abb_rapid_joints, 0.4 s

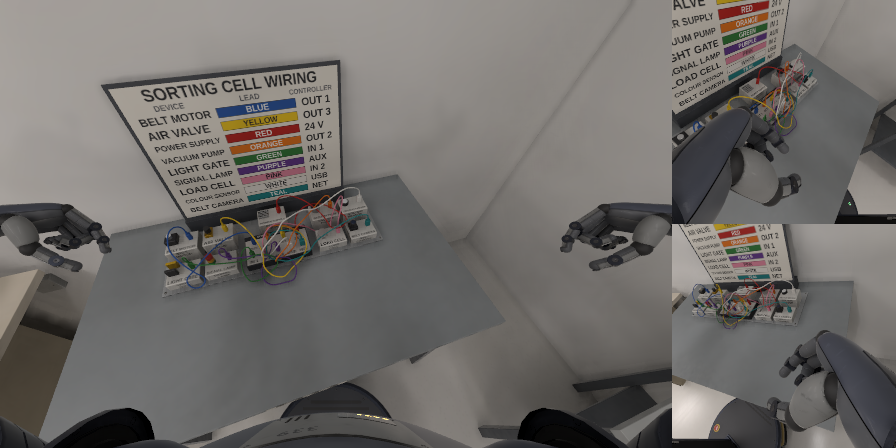R joints 66 103 -71 100 144 -76 -11, 343 -413 1155, -41 64 -65, 91 35 -22, 16, tips 15 25 124, 15 68 125, 7 44 74, -10 40 66, -21 39 59. L joints 72 103 -75 100 143 -77 -10, 341 412 1156, -41 -64 -65, -91 36 22, 16, tips 15 -25 125, 15 -68 126, 7 -44 74, -10 -40 66, -22 -39 60. Torso joints 790. Base. Head 0 50. Camera 127 0 1496, 64 0 -77, 0 -100 0
T_ROB_R: MoveAbsJ [66.1,103.2,-70.7,99.9,143.6,-75.9,-10.8], vmax, fine, tool0;
T_ROB_R: g_MoveTo 15.7;
T_ROB_R: Set_thumb [15.3,25.2,124.0];
T_ROB_R: Set_index [15.3,68.4,125.1];
T_ROB_R: Set_middle [6.6,43.5,74.3];
T_ROB_R: Set_ring [-10.2,40.0,66.2];
T_ROB_R: Set_little [-21.3,39.0,59.2];
T_ROB_L: MoveAbsJ [71.6,103.0,-75.0,100.0,142.6,-76.9,-9.6], vmax, fine, tool0;
T_ROB_L: g_MoveTo 15.8;
T_ROB_L: Set_thumb [14.9,-25.1,124.5];
T_ROB_L: Set_index [15.2,-68.3,125.6];
T_ROB_L: Set_middle [6.5,-43.6,74.3];
T_ROB_L: Set_ring [-9.7,-40.3,65.9];
T_ROB_L: Set_little [-21.5,-39.0,59.5];
Set_torso [790.0];
Set_base [0.0,0.0,0.0];
Set_head [0.0,50.5];

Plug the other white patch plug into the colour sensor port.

Stop;
